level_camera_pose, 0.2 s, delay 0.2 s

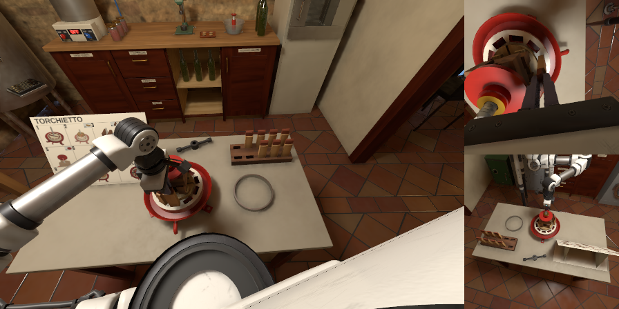R -199 488 264, -1 100 0, 8 0 -100, 9. Base. Camera 693, 0 77 63, 100 0 0
R450622316499600500508500400009 B500500500

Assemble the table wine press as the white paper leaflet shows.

R450626316499600500508501400000
